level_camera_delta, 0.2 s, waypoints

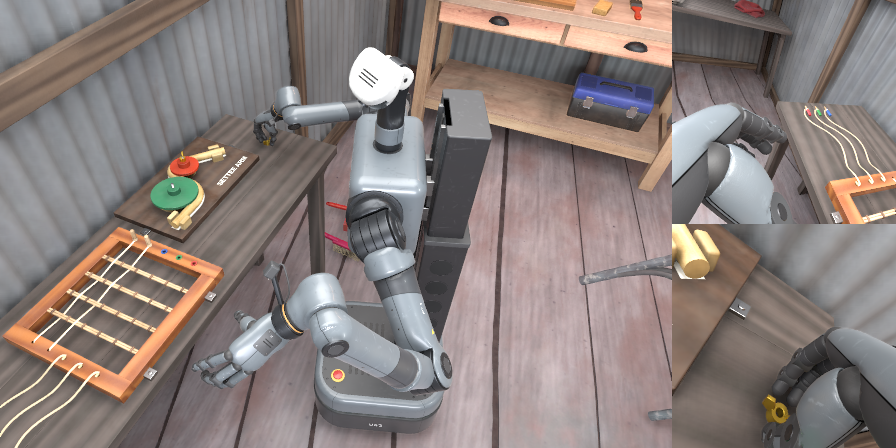R -237 1059 1429, 1 100 0, -81 1 59, 26, tips 17 25 123, 25 68 125, 6 68 125, -13 40 67. L -202 801 469, -66 63 41, 44 -13 89, 96, tips 17 13 122, 29 -106 123, 6 -107 125, -18 -107 121. Base. Camera 1077, 1 72 69, 100 -1 0

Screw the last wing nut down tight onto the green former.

R500504500500500500501t500500500i500500500m500500500r500500500 B500500500
